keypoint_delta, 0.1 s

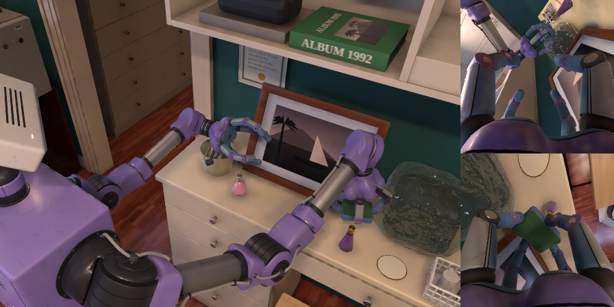R 411 919 838, 17 98 7, -97 15 21, 79, tips 0 -50 179, 35 0 181, 0 49 180, -35 0 181. L 105 821 1017, 87 3 -49, -4 100 0, 100, tips 0 60 179, 59 0 179, 0 -60 179, -59 0 179. Camera 1937, 1 64 77, 100 -1 0

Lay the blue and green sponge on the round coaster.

R538504462485502506513498497t500503499i495500498m500496499r505500498 L500500500500496500500505500t500500500i500500500m500500501r500500501
